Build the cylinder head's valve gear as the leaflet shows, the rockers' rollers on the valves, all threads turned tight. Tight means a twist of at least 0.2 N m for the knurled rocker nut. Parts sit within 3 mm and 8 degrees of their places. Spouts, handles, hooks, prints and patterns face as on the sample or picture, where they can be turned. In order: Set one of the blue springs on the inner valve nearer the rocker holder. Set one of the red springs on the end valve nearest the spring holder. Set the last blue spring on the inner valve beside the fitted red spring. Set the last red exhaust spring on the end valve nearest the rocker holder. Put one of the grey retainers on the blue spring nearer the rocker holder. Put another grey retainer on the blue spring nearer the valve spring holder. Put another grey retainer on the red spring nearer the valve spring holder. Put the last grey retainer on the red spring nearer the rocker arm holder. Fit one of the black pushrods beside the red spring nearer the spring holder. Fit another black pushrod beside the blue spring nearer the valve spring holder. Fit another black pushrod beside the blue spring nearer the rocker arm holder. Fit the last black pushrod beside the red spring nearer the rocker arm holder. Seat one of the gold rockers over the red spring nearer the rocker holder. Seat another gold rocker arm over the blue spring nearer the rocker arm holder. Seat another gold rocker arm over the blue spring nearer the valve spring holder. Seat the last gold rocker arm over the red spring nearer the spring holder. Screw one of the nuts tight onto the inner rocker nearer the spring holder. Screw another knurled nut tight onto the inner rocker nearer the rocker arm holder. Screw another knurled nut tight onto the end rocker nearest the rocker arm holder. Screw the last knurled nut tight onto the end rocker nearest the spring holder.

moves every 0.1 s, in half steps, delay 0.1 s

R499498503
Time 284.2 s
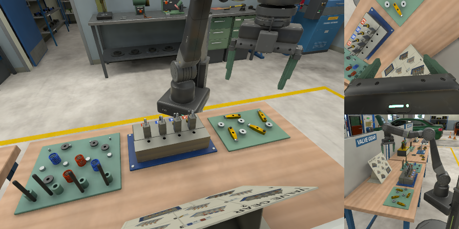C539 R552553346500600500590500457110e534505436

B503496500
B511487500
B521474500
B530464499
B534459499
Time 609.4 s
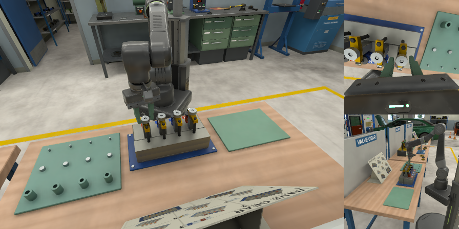C539 R478602369500600500412500453037e488497448

R498500501500396500500
R498500501500396500500
R498500501500394500500
R501498502500394500500
R501498502500394500500
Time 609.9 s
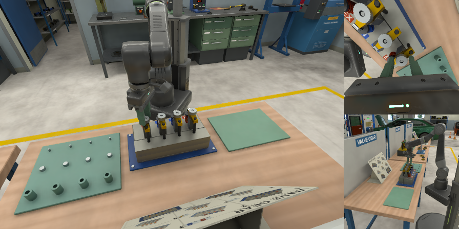C539 R477602369500600500481500402037e488497448

R501500502500394500500
R498500501500394500500
R498500501500394500500
R498500501500394500500
R501500502500400500463
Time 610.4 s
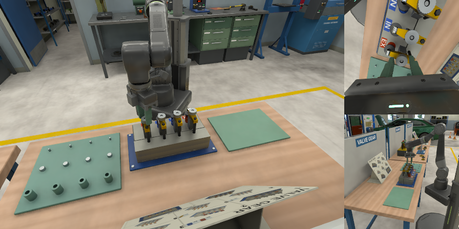C539 R477602369500600499571500430037e488497448

R501498502500424500500
R501498502500452500500
R498498501500476500500
R498500501
hold
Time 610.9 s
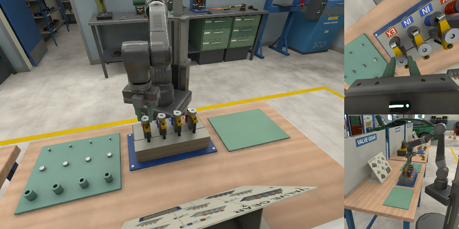C539 R478602369500600500598500482029e488497448

hold
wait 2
R500500500500544500500
R500500500500586500500
R500500500500602500500
R498500501500604500500
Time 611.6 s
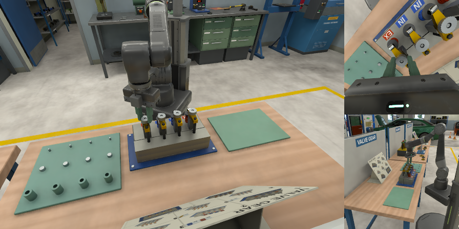C539 R478602369500600500589500454029e488497448

R498500501500604500500
R498500501500604500500
R499500503500606500500
R501500502500604500500
R501500502500582500500
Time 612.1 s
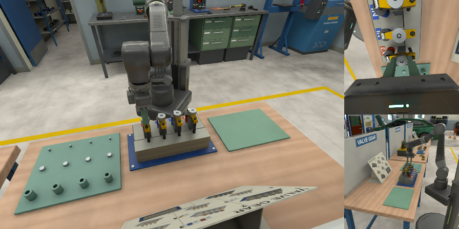C539 R477602369500600500515500401028e488497448

R498500501500554500500
R498498501500526500500
R499498503500510500500
hold
hold
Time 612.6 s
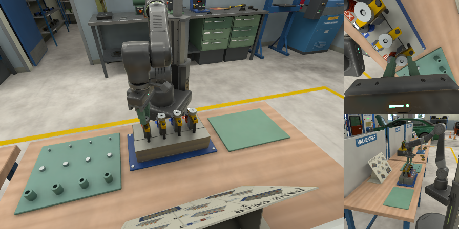C539 R477602369500600500473500404028e488497448

hold
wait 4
R499498503500530500500
R499498503500556500500
R499498503500558500500
R499498503500546500500
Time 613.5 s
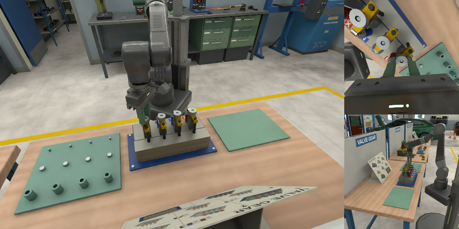C539 R477602369500600500456500410029e488497448

R499498503500528500500
hold
R501498502
hold
R501498502500502500510
R501498502500502500509
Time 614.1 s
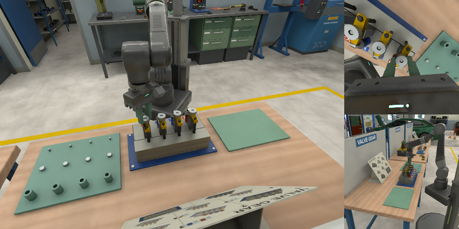C539 R477602369499600500439500421029e488497448

hold
hold
hold
hold
R499496503
R499476503
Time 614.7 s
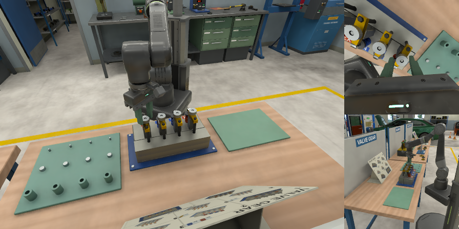C539 R478602369500600500438500422038e488497448

R498450501
R498424501
R501412502
R501426502
R500450500
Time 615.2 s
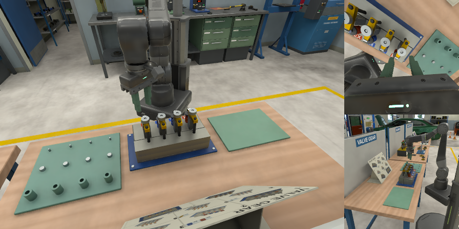C539 R478585369500600500438500422038e487496455

R498476501
hold
hold
hold
hold
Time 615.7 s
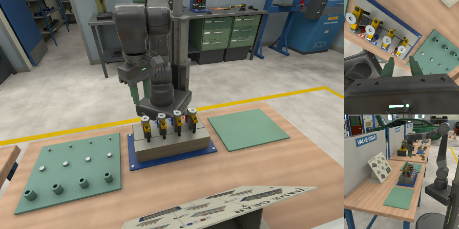C539 R477581369500600500438500422038e487496457

hold
R500500500
hold
R500500500
hold
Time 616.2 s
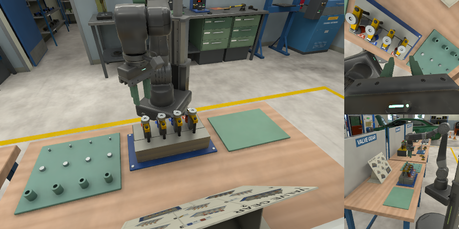C539 R477581369500600500438500422038e487496457

hold
hold
hold
hold
hold
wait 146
done
